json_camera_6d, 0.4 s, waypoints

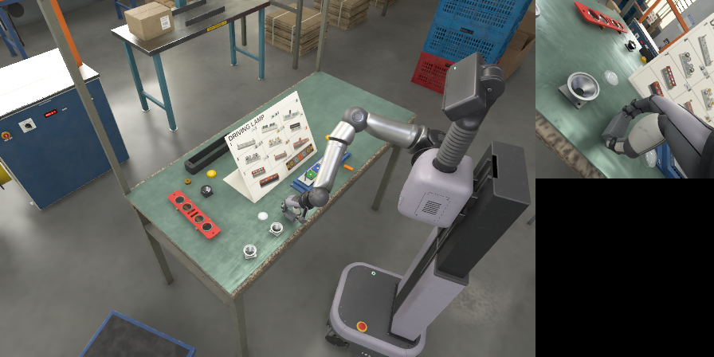R 91 140 1355, -1 67 74, -75 -50 44, 36, tips 13 14 104, 20 63 105, 5 63 105, -8 34 50. Base. Camera 1915, 1 -68 -74
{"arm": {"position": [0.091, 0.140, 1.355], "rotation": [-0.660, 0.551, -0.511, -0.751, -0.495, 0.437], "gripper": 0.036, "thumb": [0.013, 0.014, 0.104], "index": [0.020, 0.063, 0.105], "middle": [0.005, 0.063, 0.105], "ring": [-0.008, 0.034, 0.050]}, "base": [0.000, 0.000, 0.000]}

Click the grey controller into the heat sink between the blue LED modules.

{"arm": {"position": [0.091, 0.127, 1.342], "rotation": [-0.660, 0.550, -0.511, -0.751, -0.495, 0.437], "gripper": 0.021, "thumb": [0.016, 0.050, 0.092], "index": [0.018, 0.043, 0.100], "middle": [0.005, 0.044, 0.098], "ring": [-0.008, 0.035, 0.048]}, "base": [0.000, 0.000, 0.000]}
